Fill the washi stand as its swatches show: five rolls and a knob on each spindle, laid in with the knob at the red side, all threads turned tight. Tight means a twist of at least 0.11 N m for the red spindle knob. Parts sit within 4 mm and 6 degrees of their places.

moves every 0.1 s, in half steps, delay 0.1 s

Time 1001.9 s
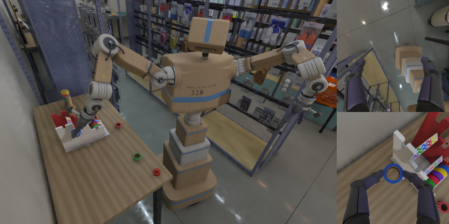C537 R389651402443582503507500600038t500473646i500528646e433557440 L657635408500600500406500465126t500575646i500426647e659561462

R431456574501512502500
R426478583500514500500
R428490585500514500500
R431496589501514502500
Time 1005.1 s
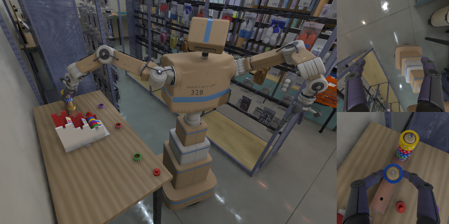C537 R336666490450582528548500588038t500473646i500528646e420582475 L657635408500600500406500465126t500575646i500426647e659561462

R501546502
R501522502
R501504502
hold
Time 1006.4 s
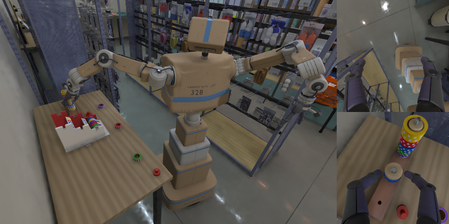C537 R336670490449582528548500588057t500463646i500537646e419586475 L657635408500600500406500465126t500575646i500426647e659561462

R524412482501504502500
R544428463501508502500
R567458446503512503500
R582486439504516505500
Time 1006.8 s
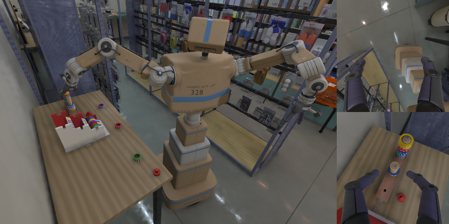C537 R342653485449581531552500586063t500460646i500540646e424571474 L657635408500600500406500465126t500575646i500426647e659561462

R592500438504518505500e512472480
R596504440504518505500
R598504446505518506500
R602504450504520505500
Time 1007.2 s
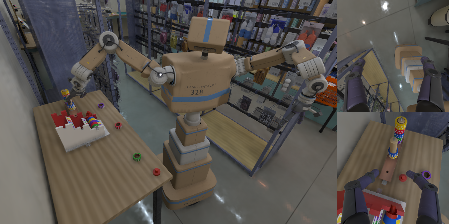C537 R361653471450577539561500579064t500460646i500540646e427563470 L657635408500600500406500465126t500575646i500426647e659561462

R606506455504520505500
R603510460504518505500e502492428
R602522466505518503500e507492403
R606534473507518505500e511502389
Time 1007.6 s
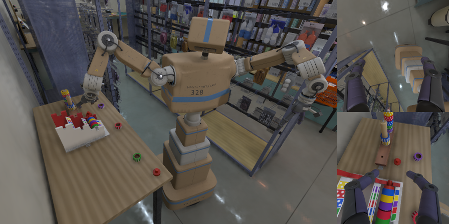C537 R382654461452574547571501571064t500460646i500540646e428560459 L657635408500600500407500465126t500575646i500426647e659561462

R605542479505518503500e511518389
R605546485505518503500e512532390
R604552490504518502500e507548403
R598556496504518502500e503566417
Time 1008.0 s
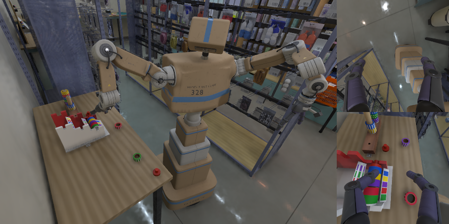C537 R404663456456570556579500562064t500460646i500540646e430563436 L658635408500600500406500465126t500575646i500426647e659561462

R592560498504516502500e502576422
R579558501504514502500e506578432
R558548503503510500500e506564451
R535536504500506500500e507544468
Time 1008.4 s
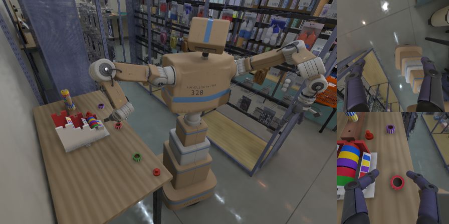C537 R422676456461567563585500553064t500460646i500540646e431578420 L657635408500600500406500465126t500575646i500426647e659561462

R515520503e507520481
R507508502e508508488
R503500500e506498492
hold
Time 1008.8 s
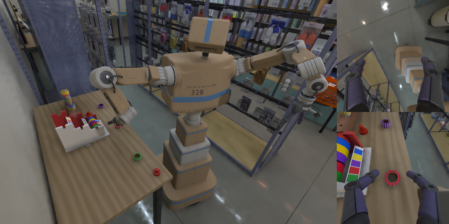C537 R425680456461567564585500552064t500460646i500540646e432584415 L657635408500600500406500465126t500575646i500426647e660560462

hold
hold
R501510502t500505500i500495500
R501524502e499528490
R500534503t500505500i500495500e506534482
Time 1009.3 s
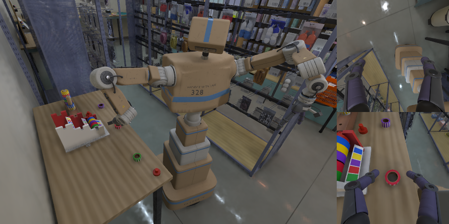C537 R425681455462567563585500552062t500461646i500539646e432585414 L658635408500600500406500465126t500575646i500426647e660560462

R501538502t500505500i500495500e504542486
R503532503t500505500i500495500e501534492
R501518504t500505500i500495500e500522497
R503508503t500505500i500495500e500510497
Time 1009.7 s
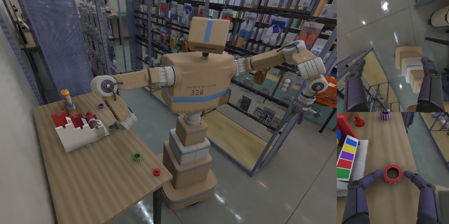C537 R425689455462567564586500552049t500468646i500533646e432592412 L657635408500600500406500465126t500575646i500426647e660561462

R501502502t500505500i500496500e500506500
Rt500505500i500495500
Rt500502499i500496499
R500492503t500505498i500490497
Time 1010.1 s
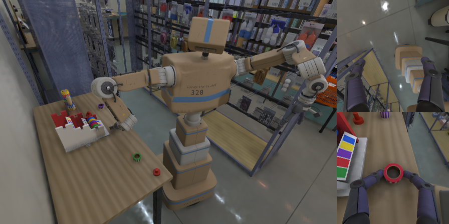C537 R425690455462567564585500552041t500472646i500529647e432594412 L658635408500600500406500465126t500575646i500426647e659561462

R494478505t500510497i500484496
R484458509500498500500t500511497i500484496
R460440518500496500500t500511497i500484496
R434428527501494502500
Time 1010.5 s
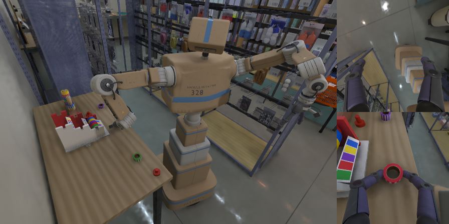C537 R423686456462567563585500552038t500473646i500527646e432589413 L657635408500600500406500465126t500575646i500426647e659561462

R419426534501494502500
R412428538501494502500
R407434539500492500500
R404440542500492500500
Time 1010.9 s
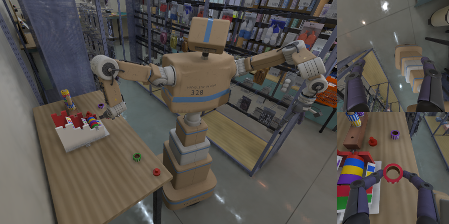C537 R408672462459567561583500556038t500473646i500527646e435571418 L658635408500600500406500465126t500575646i500426647e659561462

R400450543501492502500
R396458544501492502500
R397464542501490502500
R394464545498490501500
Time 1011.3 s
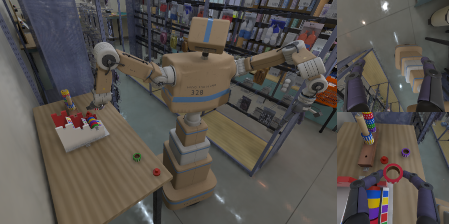C537 R387662470456567559580499560038t500473646i500527646e436563425 L657635408500600500406500465126t500575646i500426647e659561462

R397466542498490501500
R396466544501490502500
R398468544501490502500
R397468542498490501500
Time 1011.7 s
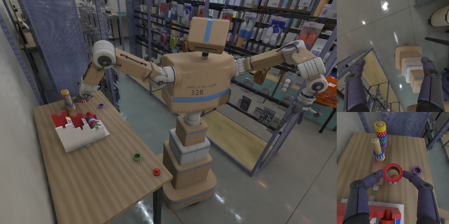C537 R364656479452567556575499566038t500473646i500527646e432564430 L657635408500600500406500465126t500575646i500426647e659561462

R399470541498490501500
R409476538500492503500
R429488531500494503500
R454502520500496500500
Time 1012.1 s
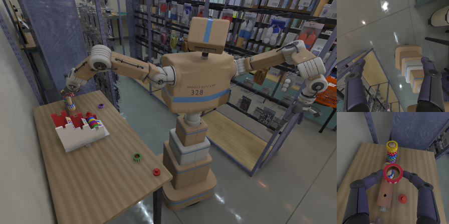C537 R343650487448567553571500571038t500473646i500527646e425572437 L657635408500600500406500465126t500575646i500426647e659561462

R476504512
R490502506
hold
R503498503500498503500
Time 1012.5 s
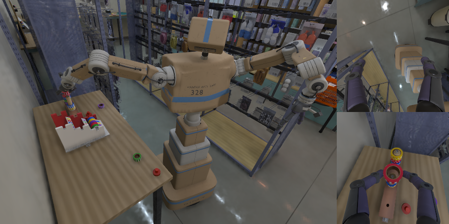C537 R336650490447567552570499572038t500473646i500527646e422577439 L657635408500600500406500465126t500575646i500426647e659561462

hold
hold
R498512501
R498524501500502500500
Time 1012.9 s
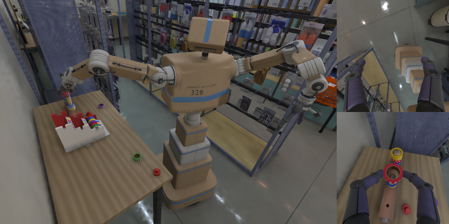C537 R336650490446567551569500572038t500473646i500527646e422577439 L657635408500600500406500465126t500575646i500426647e659561462

R500534503
R501536504
R503552503
R501566502
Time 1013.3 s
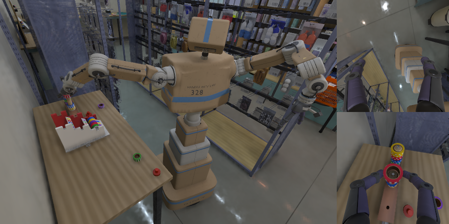C537 R336657490447567552570500572038t500473646i500527646e421582439 L657635408500600500406500465126t500575646i500426647e659561462

R501566502
R501552502
R501528502
hold
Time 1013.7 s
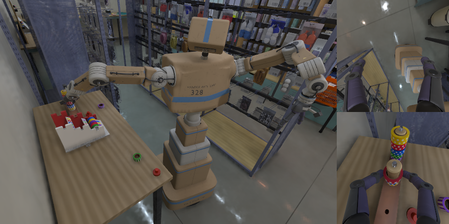C537 R336670490447567552570500572038t500473646i500527646e419592439 L657635408500600500406500465126t500575646i500426647e659561462

hold
hold
Rt500508498i500488497e502506493
R501496504t500503499i500496499
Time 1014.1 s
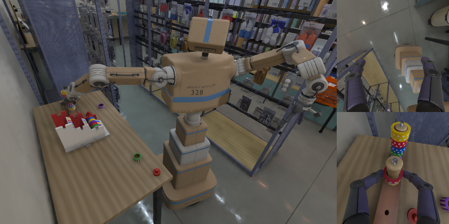C537 R336672490447567552570500572038t500473646i500527646e419593439 L658635408500600500407500465126t500575646i500426647e659561462

R501494504t500499500i500501500
R501488504t500497500i500503500
R500472503t500495500i500505500
R501452502t500487500i500512500e506468495
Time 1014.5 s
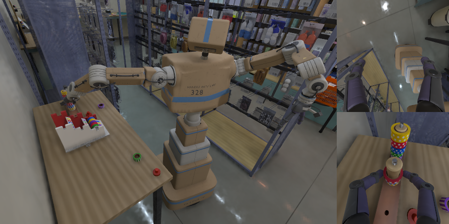C537 R336671490447567552570500572042t500471646i500529646e419593438 L657635408500600500406500465126t500575646i500426647e659561462

R505426496t500490500i500509500
R507408486499498498500
R516418457497494497500
R528442424496490495500
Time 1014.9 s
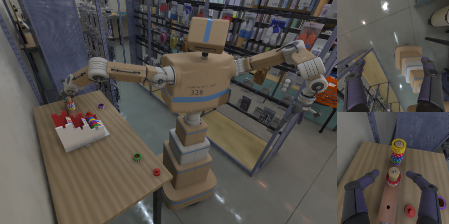C537 R336657488446567551569500572063t500460646i500539646e421582437 L657635408500600500406500465126t500575646i500426647e659561462

R535462402495488494500
R539472397495488494500
R544476400495488494500
R548474402494486492500
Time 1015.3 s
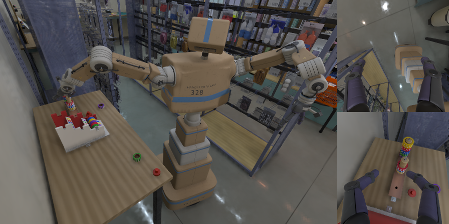C537 R342648469445570545563500578063t500459646i500539646e429569430 L657635408500600500406500465126t500575646i500426647e659561462

R552474406495486491500
R556476408495486491500
R560482410495486491500
R566488410494486492500
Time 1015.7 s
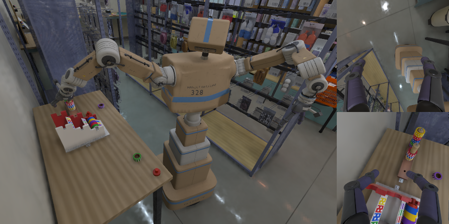C537 R353643448444574537555499584064t500459646i500539646e440559423 L658635408500600500406500465126t500575646i500426647e659561462

R570494415494486492500
R574496420495486491500
R580498422495484491500e545470494
R584502429497484490500e519466526
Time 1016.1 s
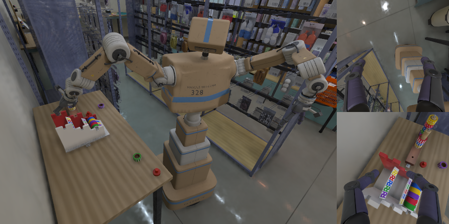C537 R367642428445578528545500589064t500459646i500539646e451552419 L657635408500600500406500465126t500575646i500426647e659561462

R586512435497484490500e498472541
R589524441495486491500e493486529
R590534448495486491500e489500515
R592538451497486490500e478508511
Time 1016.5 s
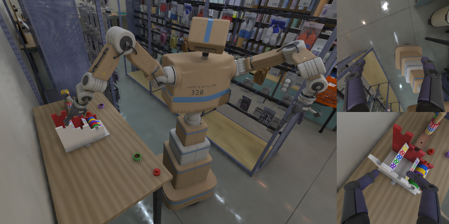C537 R385645413447582520534500594064t500459646i500539646e453547425 L657635408500600500406500465126t500575646i500426647e660561462

R596540456497486490500e467518507
R595540464498486491500e463528500
R599540469498486491500e464536491
R602538472498486491500e463546481
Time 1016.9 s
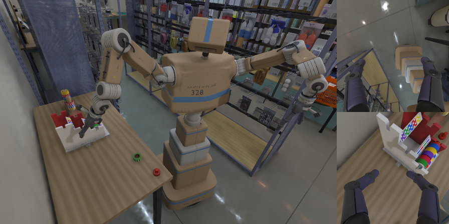C537 R405654403450586513524500597064t500459646i500539646e447550427 L657635408500600500406500465126t500575646i500426647e659561462

R604538475498486491500e476544468
R605538479499486490500
R608538485499486490500
R609536489498486491500
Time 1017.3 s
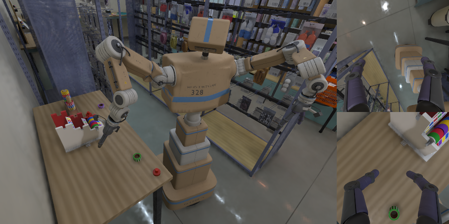C537 R426663397454589507514500599064t500459646i500539646e443557421 L657635408500600500407500465126t500575646i500426647e660560462

R609536492499486493500e544526437
R607536496501488492500e542534438
R605538500499488490500e542540441
R595534504499490490500e544542447
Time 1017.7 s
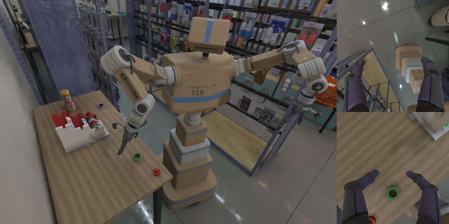C537 R449671394458591502505500600064t500459646i500539646e452563408 L658635408500600500406500465126t500575646i500426647e659561462

R570532506499492493500e535540458
R542526504e522532471
R521516503500498497500
R508506501
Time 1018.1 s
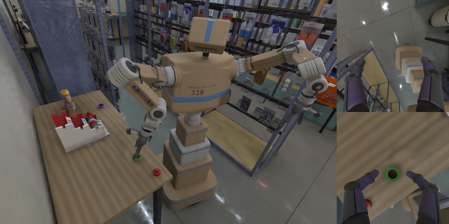C537 R464678394462592500499500600064t500459646i500539646e459571399 L658635408500600500406500465126t500575646i500426647e660560462

hold
hold
hold
R501510502t500505501i500495501
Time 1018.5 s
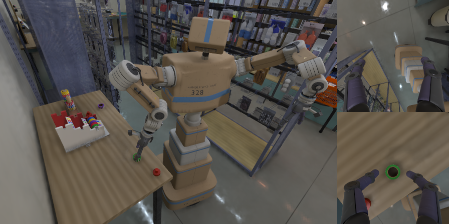C537 R465679394462593500499500600064t500459646i500539646e460572398 L658635408500600500406500465126t500575646i500426647e660560462

R503524503
R503534503t500505500i500495500
R500538503t500505500i500495500
R500530503499498498500t500505500i500495500
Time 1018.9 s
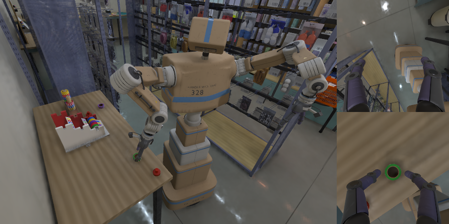C537 R465684394462593500499500600054t500464646i500535647e461575395 L658635408500600500406500465126t500575646i500426647e660560462

R500520503t500505500i500495500
Rt500505500i500495500
Rt500506500i500495500
Rt500505500i500495500
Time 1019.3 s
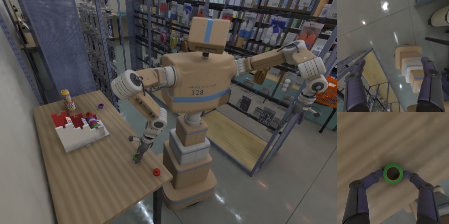C537 R465689394463593499498500600043t500470646i500529647e462579393 L658635408500600500406500465126t500575646i500426647e660560462

Rt500503499i500495499
R500494503t500506498i500488497
R491480502t500511497i500482495
R477462501500502500500t500511497
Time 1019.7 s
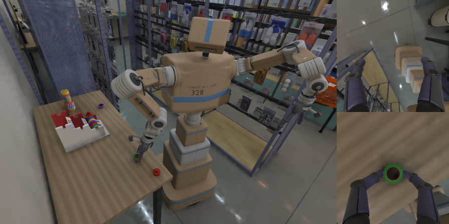C537 R465689394463593499498500600039t500472646i500528647e462579394 L658635408500600500406500465126t500575646i500426647e660560462

R448448500t500513496i500482495
R420442502498504501500i500483495
R403444506
R396444507500504503500e417476588
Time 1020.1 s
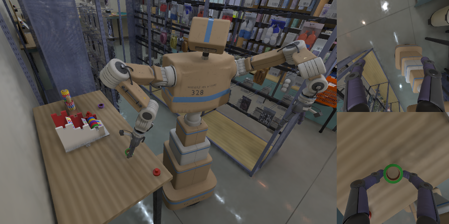C537 R453679394463593499500501600038t500473646i500527647e449573403 L658635408500600500406500465126t500575646i500426647e660560462

R394444508500504503500
R395444512500504503500
R395442518501504502500
R396442522500506503500
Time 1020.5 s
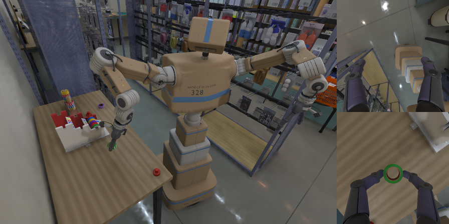C537 R431668396464593500502500600038t500473646i500527647e432569425 L657635408500600500406500465126t500575646i500426647e660561462

R397440527500506503500
R401440531500506503500
R401438534
R406440537500504503500
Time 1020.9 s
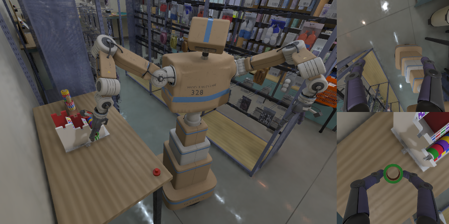C537 R410656401464593502506500600038t500473646i500527647e429561442 L658635408500600500406500465126t500575646i500426647e660561462

R407440542501506502500
R409442548501506502500
R409450553500504503500
R408460562500504503500
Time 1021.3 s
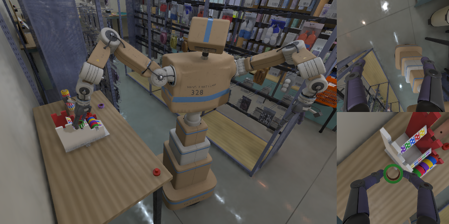C537 R390645410464593503509500600038t500473646i500527647e431556454 L657635408500600500406500465126t500575646i500426647e659561462

R409476569501506502500
R413488574501506502500
R414496581500506503500
R422498584498506501500
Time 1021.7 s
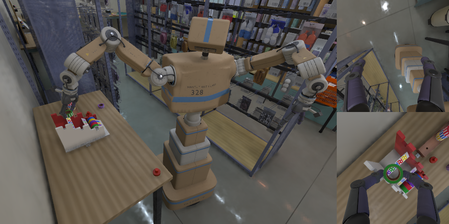C537 R371641425464593505513500599038t500473646i500527647e431556460 L657635408500600500406500465126t500575646i500426647e659561462

R426498592
R430498593501504502500
R437502595501506502500
R441508597500506503500
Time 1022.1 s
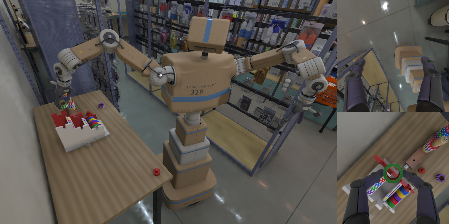C537 R356641444464593506517500599038t500473646i500527647e429560465 L657635408500600500406500465126t500575646i500426647e659561462

R445510602500506503500
R450510605
R454510607501504502500
R457512607501506502500
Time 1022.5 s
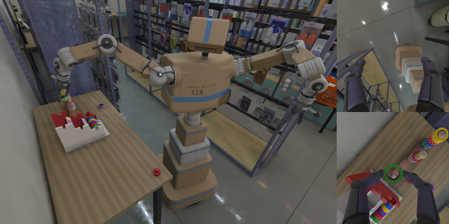C537 R344644466464593507520500598038t500473646i500527647e425566470 L657635408500600500406500465126t500575646i500426647e659561462

R464512603
R468514598501504502500
R478518573
R486518546
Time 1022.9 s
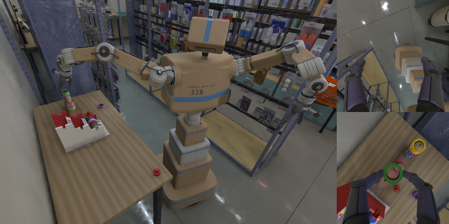C537 R337648486464593508523500597038t500473646i500527647e421576473 L657635408500600500406500465126t500575646i500426647e659561462

R494512524500502500500
R499504511
hold
hold
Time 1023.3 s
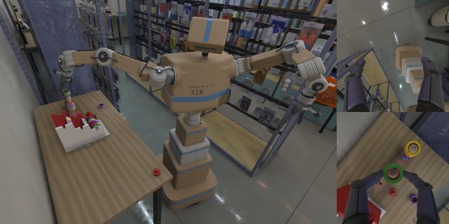C537 R336650490464593509524500597038t500473646i500527647e420582473 L657635408500600500406500465126t500575646i500426647e659561462

hold
R503510503
R503522503
R501526502
R501528502
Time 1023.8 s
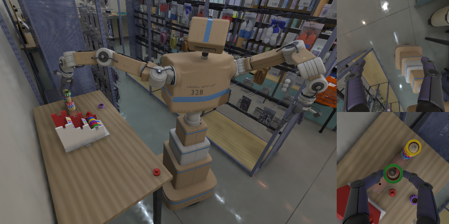C537 R336653491464593509524500597038t500473646i500527647e420583474 L657635408500600500406500465126t500575646i500426647e659561462

R503538500
R504546502
R503546503
R501536502
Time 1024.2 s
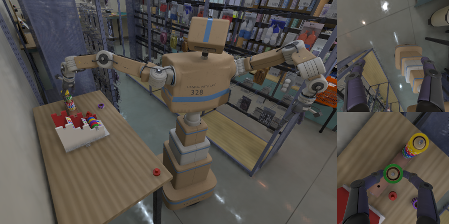C537 R336661490464593509524500597038t500473646i500527647e419587475 L657635408500600500406500465126t500575646i500426647e659561462

R501520502
hold
hold
hold
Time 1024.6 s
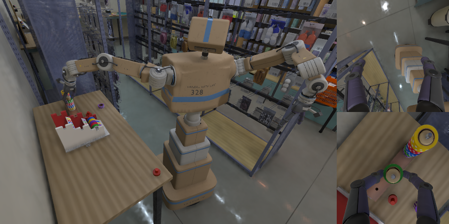C537 R336666490464593509524500597038t500473646i500527647e418590475 L658635408500600500406500465126t500575646i500426647e659561462

Rt500509498i500486496
R503498503t500503499i500495499
R503494503t500499500i500501500
R503490503t500497500i500503500
R501474502t500495500i500505500
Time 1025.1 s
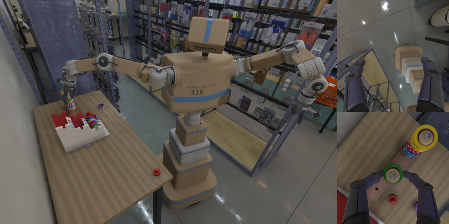C537 R336666490464593509524500597041t500471646i500529647e418590475 L657635408500600500406500465126t500575646i500426647e659561462

R504454499t500492500i500508500
R516432484t500494500i500505500e511450501
R527422464499498498500t500497500
R545438439499494496500
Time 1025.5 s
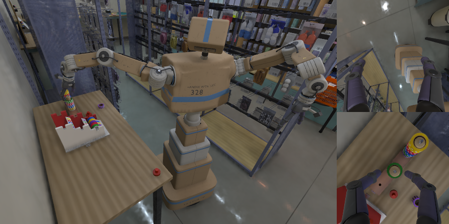C537 R337655488464593509524500597055t500464646i500535647e420583475 L657635408500600500406500465126t500575646i500426647e659561462

R558460420498492494500
R566470410498492494500
R570474409496492493500
R570476412498490491500
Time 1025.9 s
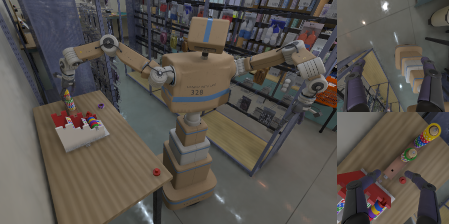C537 R349647471466594507519500598055t500464646i500535647e426568476 L657635408500600500406500465126t500575646i500426647e659561462

R573478412498490491500
R575488416498492491500
R577498417496492493500
R578508419496492493500
